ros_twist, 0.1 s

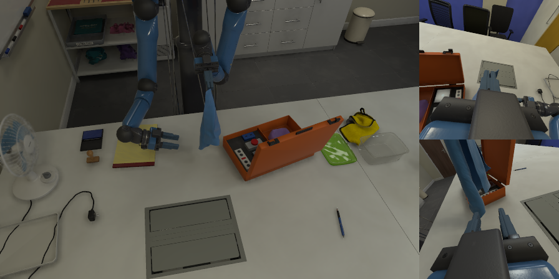R 550 -158 203, 9 95 -32, 99 -10 -4, 42. L 527 3 477, 91 1 -41, 1 -100 0, 2. Base. Camera 1445 -150 1182, -67 11 -74, 17 99 0

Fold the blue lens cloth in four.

right_twist: {linear: {x: 0.012, y: 0.018, z: 0.020}, angular: {x: 0.28, y: -0.16, z: 0.14}}
right_gripper: {position: 0.042}
left_twist: {linear: {x: 0.001, y: 0.001, z: -0.003}, angular: {x: 0.00, y: 0.00, z: 0.00}}
left_gripper: {position: 0.000}
cmd_vel: {linear: {x: 0.000, y: 0.000}, angular: {z: 0.00}}
